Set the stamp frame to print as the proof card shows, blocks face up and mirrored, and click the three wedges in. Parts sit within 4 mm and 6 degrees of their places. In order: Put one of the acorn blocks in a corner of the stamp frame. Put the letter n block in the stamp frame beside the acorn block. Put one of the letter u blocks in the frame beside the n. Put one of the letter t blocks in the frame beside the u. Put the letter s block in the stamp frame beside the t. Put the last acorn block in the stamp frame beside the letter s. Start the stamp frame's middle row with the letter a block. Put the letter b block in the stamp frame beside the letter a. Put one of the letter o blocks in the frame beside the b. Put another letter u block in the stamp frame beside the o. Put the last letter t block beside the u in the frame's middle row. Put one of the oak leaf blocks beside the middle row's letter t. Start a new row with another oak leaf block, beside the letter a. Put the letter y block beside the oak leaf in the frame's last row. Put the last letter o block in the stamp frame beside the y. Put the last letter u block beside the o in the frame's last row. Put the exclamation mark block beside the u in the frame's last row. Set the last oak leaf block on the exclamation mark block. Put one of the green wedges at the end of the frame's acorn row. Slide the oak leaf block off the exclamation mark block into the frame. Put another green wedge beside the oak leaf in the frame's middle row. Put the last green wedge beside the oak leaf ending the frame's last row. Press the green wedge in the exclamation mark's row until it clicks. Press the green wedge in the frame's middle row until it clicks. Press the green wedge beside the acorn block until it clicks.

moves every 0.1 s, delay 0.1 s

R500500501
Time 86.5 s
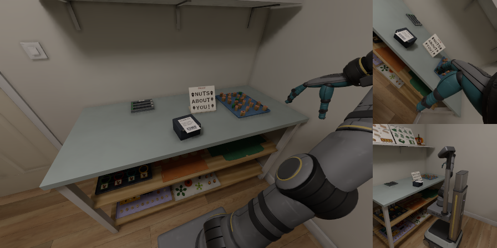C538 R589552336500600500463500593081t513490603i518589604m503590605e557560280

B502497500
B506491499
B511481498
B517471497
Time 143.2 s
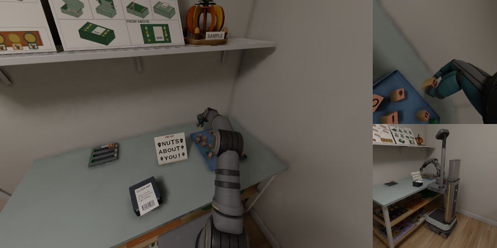C538 R520642431511597521462485591011t512523604i513555605m506537553e530579323

R424500506
R424507506500501500500
R426513506500501500500
R432516505
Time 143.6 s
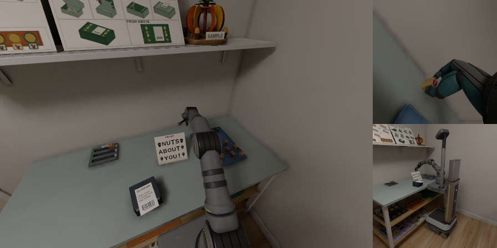C538 R497641433511597520462485591011t512523604i513555605m506538553e514583325

R441516504500501500500
R455514503
R469512502
R484507502
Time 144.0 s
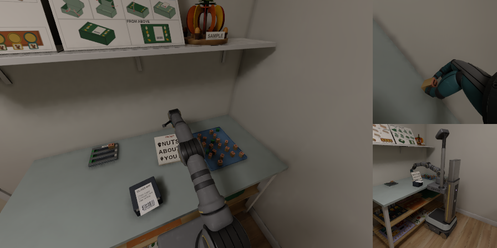C538 R472647434511597520463486592011t512523604i513555605m506538553e503596327

R494503501
hold
hold
hold
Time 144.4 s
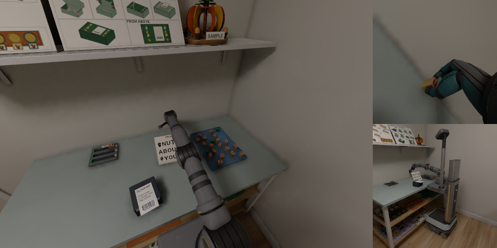C538 R468649434511597520463485592011t512523604i513555605m506538553e501601328

hold
hold
R502499500
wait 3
B500501500
B500505500
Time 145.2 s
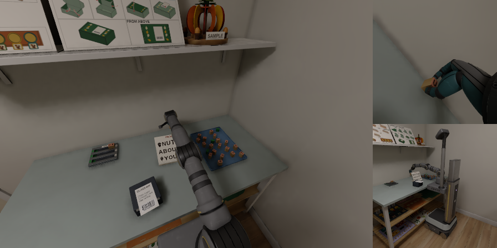C538 R468649434511597520463485592011t512523604i513555605m506538553e501601328

B500513500
B500523500
B500533500
B500542500
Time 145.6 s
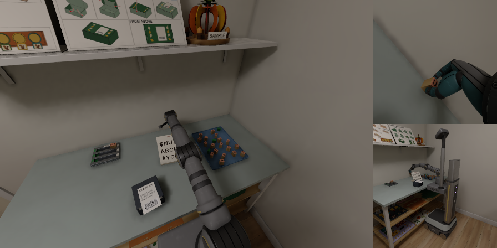C538 R468649434511597520463485592011t512523604i513555605m506538553e499601328

B499549500
B499556500
Rt501509497 B499563500
B500568500
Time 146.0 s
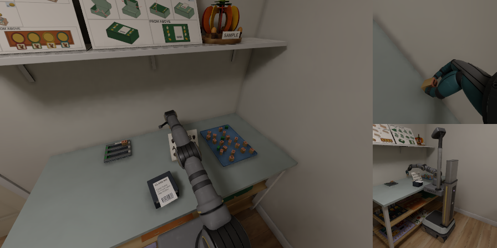C538 R468649434511597520463485592011t512523604i513555605m506538553e501601328

B500572500
B500574500
B499575499
B499574499
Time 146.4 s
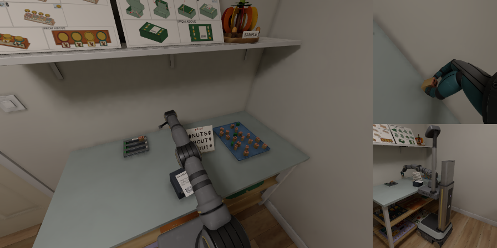C538 R468649434511597520463485592011t513523604i513555605m506538553e497601327

B499572500
B500569500
B500565500
B499560500
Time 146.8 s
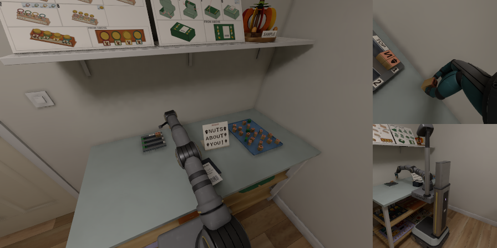C538 R468649434511597520463485592011t513523604i513555605m506538553e498600327

B499553500
R502499500 B500546500
B500537500
B500528500
